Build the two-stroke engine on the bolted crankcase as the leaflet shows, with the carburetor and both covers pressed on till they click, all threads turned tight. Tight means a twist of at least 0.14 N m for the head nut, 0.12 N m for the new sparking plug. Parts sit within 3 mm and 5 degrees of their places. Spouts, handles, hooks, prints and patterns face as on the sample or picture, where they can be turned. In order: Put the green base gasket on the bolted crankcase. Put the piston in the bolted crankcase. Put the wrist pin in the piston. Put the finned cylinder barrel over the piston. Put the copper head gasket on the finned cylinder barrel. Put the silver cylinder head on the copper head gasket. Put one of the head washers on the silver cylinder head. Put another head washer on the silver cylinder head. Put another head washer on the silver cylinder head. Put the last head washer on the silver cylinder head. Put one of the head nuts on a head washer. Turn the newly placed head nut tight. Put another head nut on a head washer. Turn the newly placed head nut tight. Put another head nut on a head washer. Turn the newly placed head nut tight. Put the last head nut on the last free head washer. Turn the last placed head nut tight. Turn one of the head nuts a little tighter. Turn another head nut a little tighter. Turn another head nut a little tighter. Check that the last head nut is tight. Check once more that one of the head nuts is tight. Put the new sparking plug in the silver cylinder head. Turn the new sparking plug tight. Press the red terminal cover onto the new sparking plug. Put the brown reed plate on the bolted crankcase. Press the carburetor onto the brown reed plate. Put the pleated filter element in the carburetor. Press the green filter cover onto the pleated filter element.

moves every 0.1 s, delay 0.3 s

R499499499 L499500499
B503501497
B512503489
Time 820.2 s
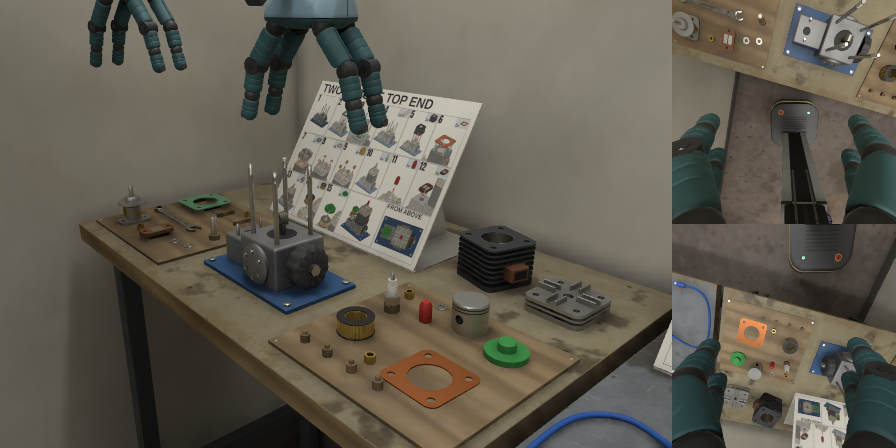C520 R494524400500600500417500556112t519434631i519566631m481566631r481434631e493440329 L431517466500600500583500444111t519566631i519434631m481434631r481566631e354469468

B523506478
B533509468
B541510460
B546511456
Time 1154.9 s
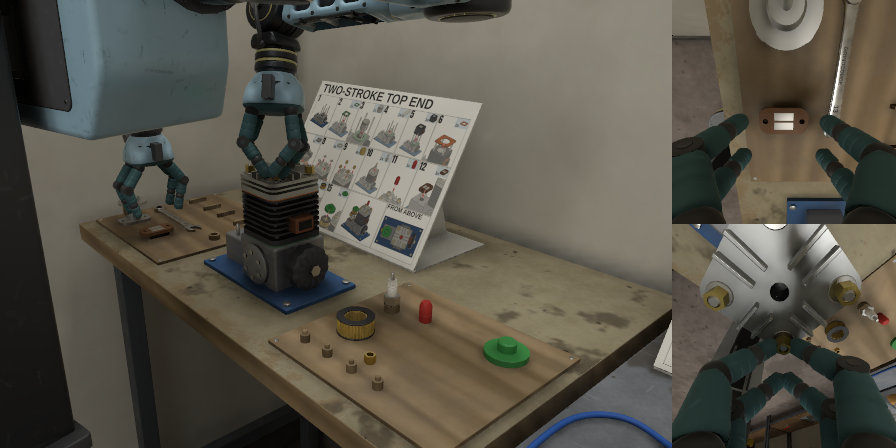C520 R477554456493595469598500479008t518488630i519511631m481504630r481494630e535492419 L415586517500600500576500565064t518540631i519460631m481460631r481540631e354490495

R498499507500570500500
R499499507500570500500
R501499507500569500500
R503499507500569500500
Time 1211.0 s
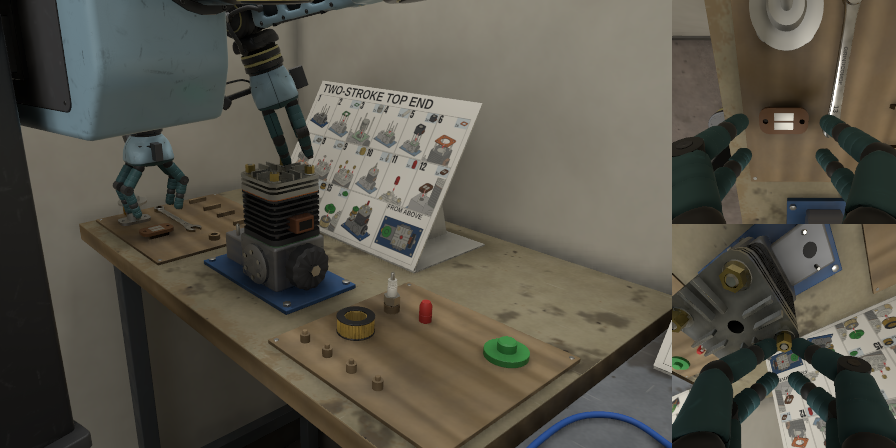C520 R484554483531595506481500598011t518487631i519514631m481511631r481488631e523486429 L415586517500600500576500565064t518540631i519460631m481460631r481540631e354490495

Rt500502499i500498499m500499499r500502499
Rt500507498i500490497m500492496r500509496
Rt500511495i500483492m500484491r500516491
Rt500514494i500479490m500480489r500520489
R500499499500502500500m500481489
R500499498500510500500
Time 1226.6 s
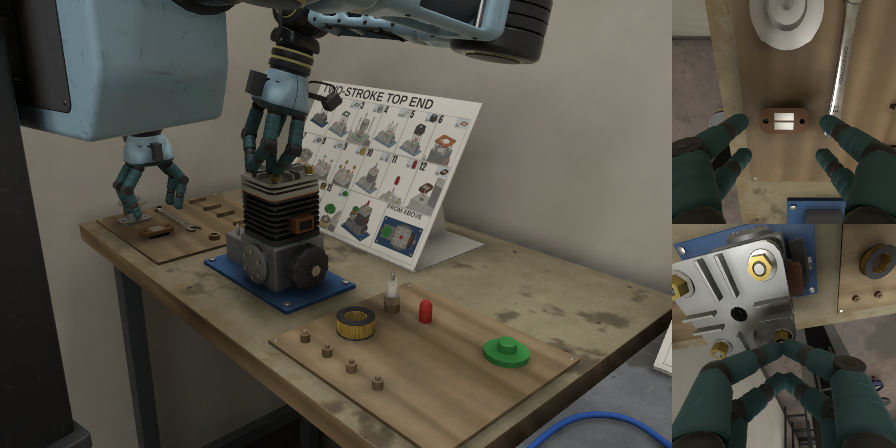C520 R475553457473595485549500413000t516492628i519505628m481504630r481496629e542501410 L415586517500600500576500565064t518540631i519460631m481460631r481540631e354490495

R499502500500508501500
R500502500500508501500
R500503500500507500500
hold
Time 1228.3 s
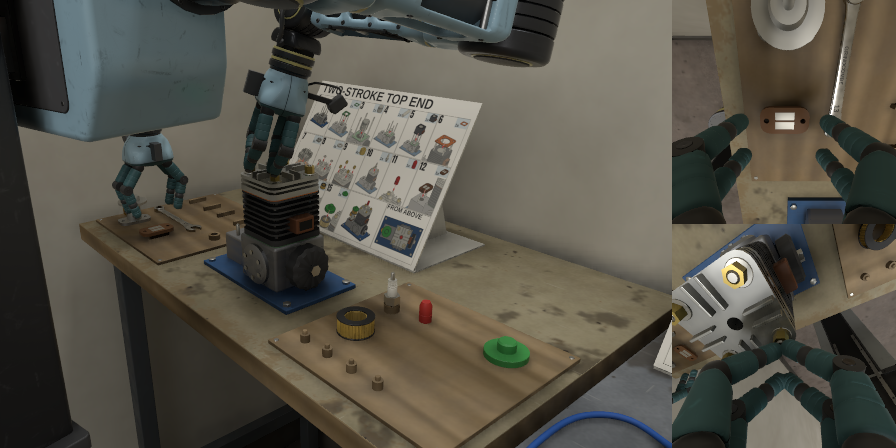C520 R474553458470595493523500403000t516491628i519505628m481504630r481496629e544502407 L415586517500600500576500565064t518540631i519460631m481460631r481540631e354490496

hold
hold
R501503501501504500500
R501503501501508500500
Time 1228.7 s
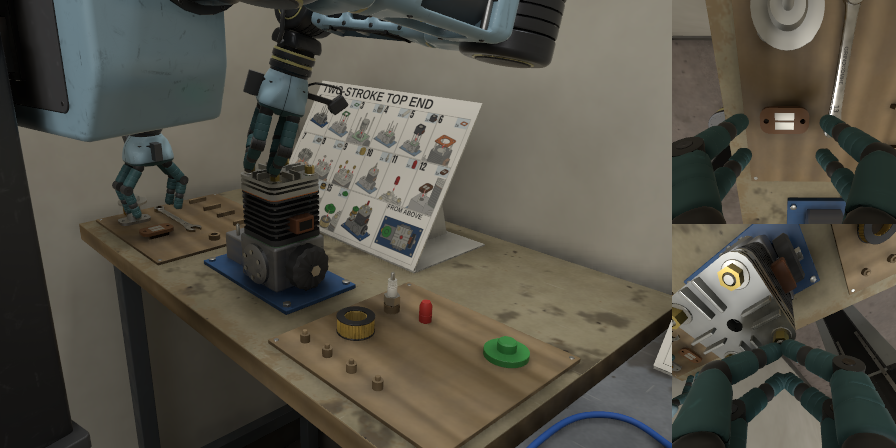C520 R474553458470595494520500402000t516491628i519505628m481504630r481496629e544502407 L415586517500600500576500565064t518540631i519460631m481460631r481540631e354490496

R501503502501513500500
R502502503500516501500
R502502503500516501500
R504503502500513500500
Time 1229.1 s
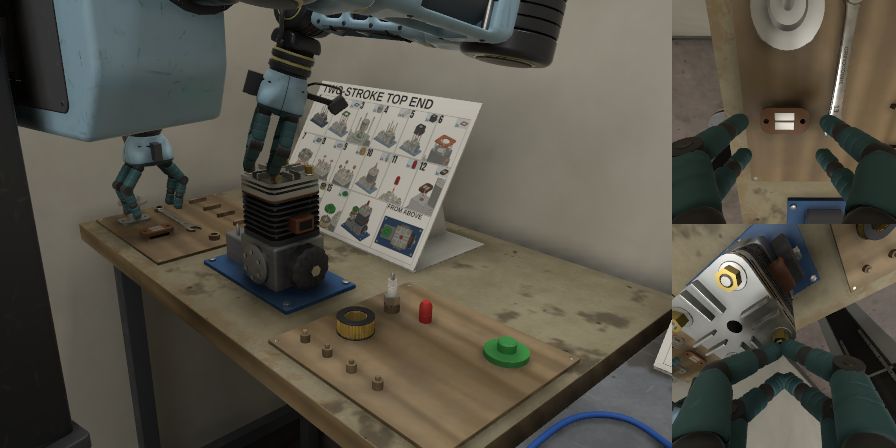C520 R474553458470595496514500401000t516492628i519505628m481504630r481496629e544502407 L415586517500600500576500565064t518540631i519460631m481460631r481540631e354490496

R504503501501509500500
hold
hold
R504503501500500500500
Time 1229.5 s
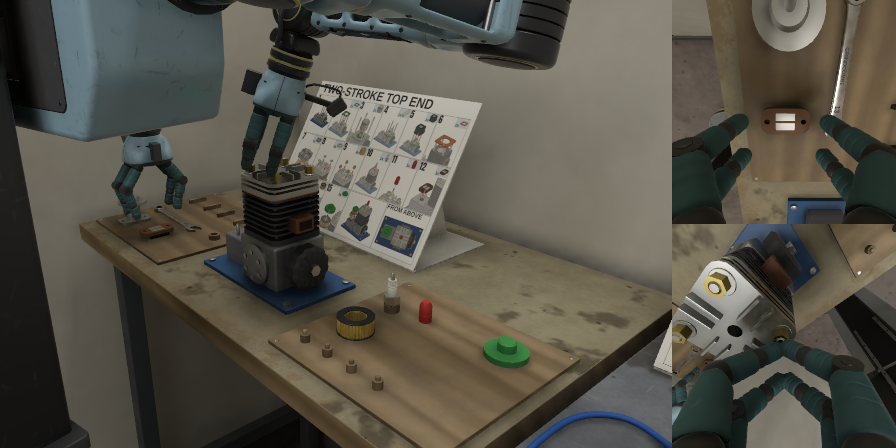C520 R473553459469595501498500400000t516492628i519504627m481504630r481496629e545502405 L414586517500600500576500565064t518540631i519460631m481460631r481540631e354490496

hold
hold
hold
R502500499500500500500
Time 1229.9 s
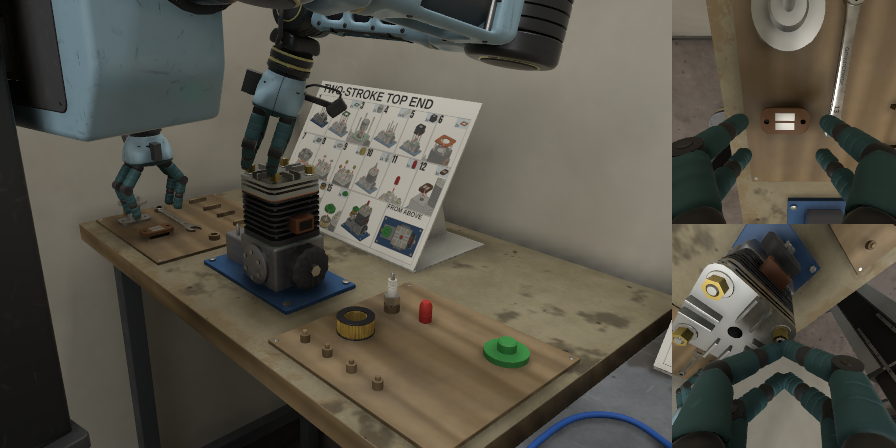C520 R473553459468595501495500400000t516492628i519504627m481504630r481496629e545502405 L414586517500600500576500565064t518540631i519460631m481460631r481540631e354490496

hold
hold
hold
R501500498
hold
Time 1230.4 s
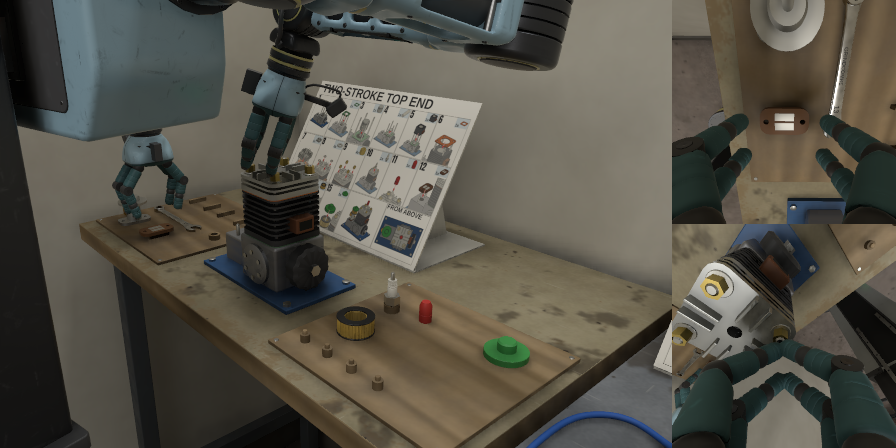C520 R473553459468595501495499400000t516493628i519503627m481504630r481496629e545502405 L415587517500600500576500565064t518540631i519460631m481460631r481540631e354490496

R501500499500500500500t502526481m500459457r500541457
R502500499t502525481i500464464m500460457r500540457
Ri500465465
R501500498t502524481i500466465m500461457r500539458
Rm500462457r500538458
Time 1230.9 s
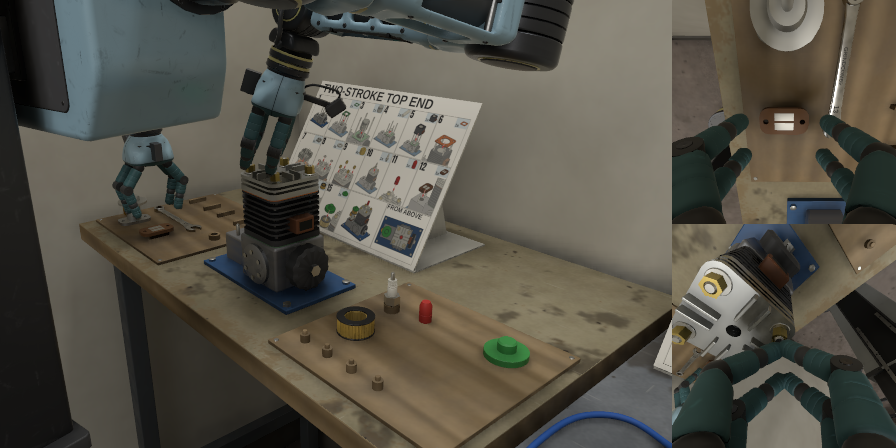C520 R473553459468595501495499400000t516493627i519503627m481504629r481496629e545502405 L415586517500600500576500565064t518540631i519460631m481460631r481540631e354490496

Rt502523482i500467465m500462458r500537458
Rt502522482i500468466m500463459
R502499499t501522482i500469466m500464459r500536460
Rt501517487i500475474m500470469r500530469
Rt501503497i500494493m500489490r500510490
Rt501488505i500516505m500514503r500486503
Rt500483506i500522507m500521505r500479505
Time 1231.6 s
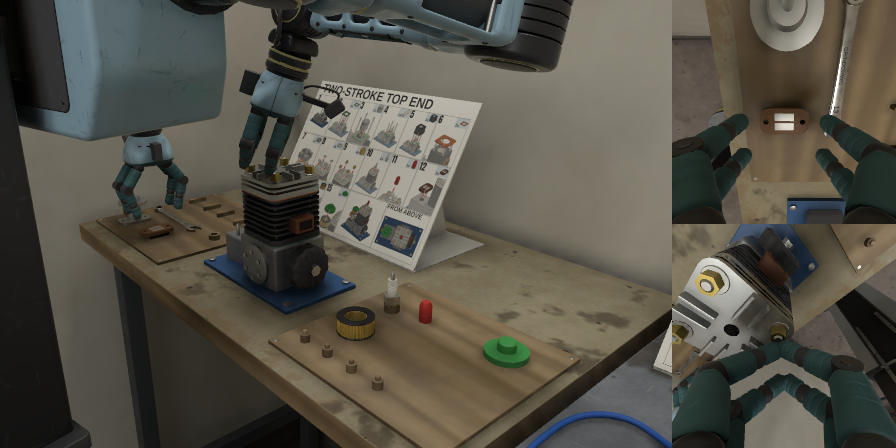C520 R472553459468595501496499400000t517492625i519502625m481504627r481496627e545503405 L415586517500600500576500565064t518540631i519460631m481460631r481540631e354490496

Rr500481506
Rt501494502i500511503m500511503r500490503
Rt501500501i500503501m500502501r500498501
Rt501503500i500499500m500498500r500502500
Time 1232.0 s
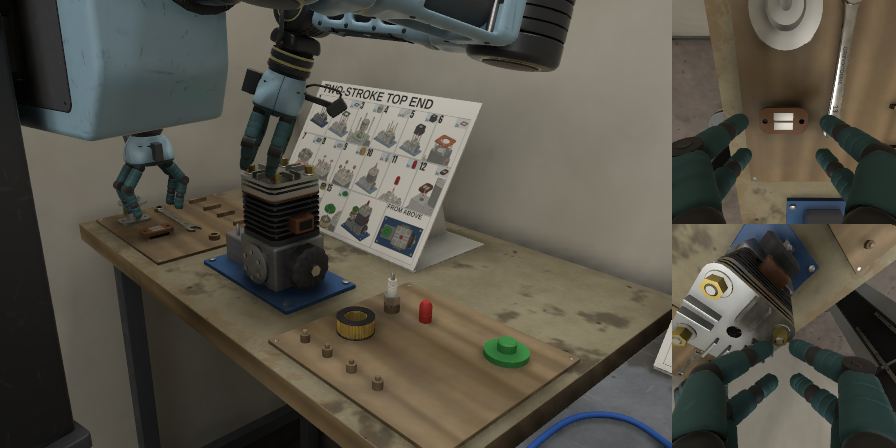C520 R473552459468595501495499400021t517480630i519516629m481517629r481482629e545502405 L415586517500600500576500565064t518540631i519460631m481460631r481540631e354490496

Ri500498500m500497500
Rt500502500i500498500m500497500r500503500
Rt500502500i500498500
Ri500498500m500498500
Rt500502500r500502500
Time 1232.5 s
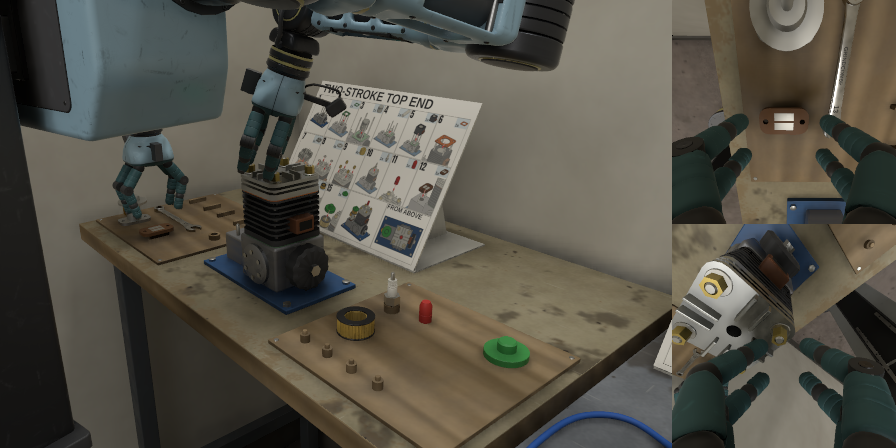C520 R473552459468595501495499400026t518479631i519521631m481522631r481478631e545502405 L415586517500600500576500565064t518540631i519460631m481460631r481540631e354490495

Rm500498500
Ri500499500
R502499500
R504498501501500499500i500499500
R505492502t501501500i500499500m500499500r500501500
R504485501
R508484504500498500500
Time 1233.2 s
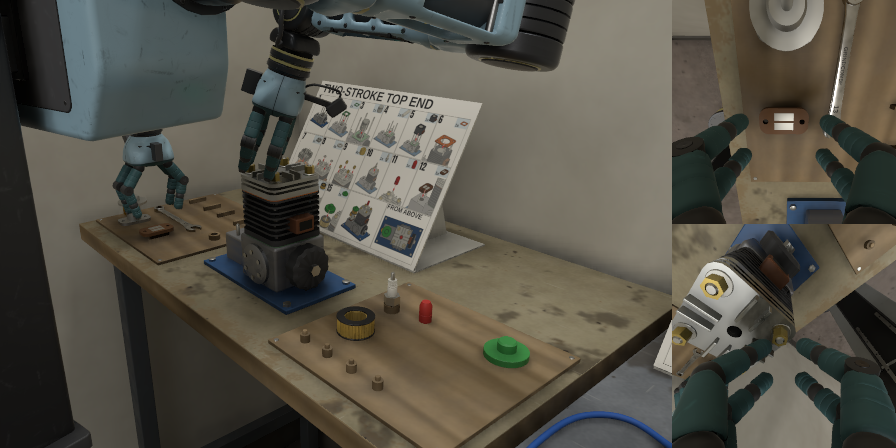C520 R473552459468595501495499400021t518482631i519519631m481518631r481481631e545502405 L415586517500600500576500565064t518540631i519460631m481460631r481540631e354490495

R514488509500495500500
R522496516501493499500
R528502521501492499500
R527504520501494499500
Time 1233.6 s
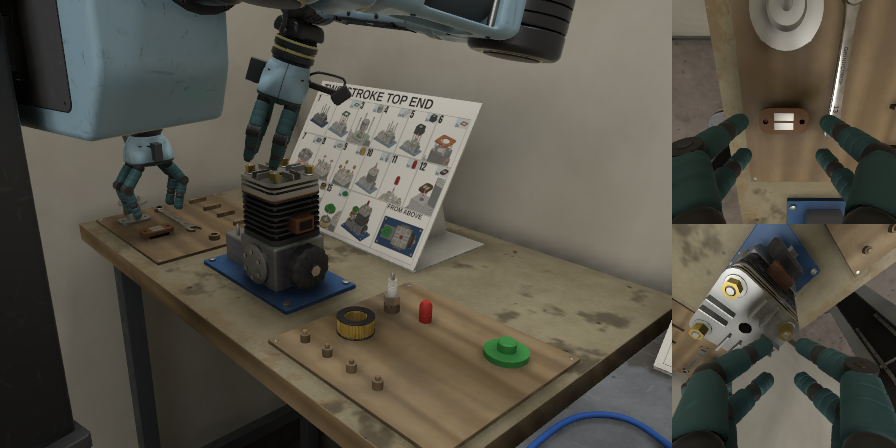C520 R475548461469595501497500400020t519482631i519518631m481518631r481482631e546500405 L415586517500600500576500565064t518540631i519460631m481460631r481540631e354490495

R521503516500496500500
R513501509
hold
R502499500501499499500
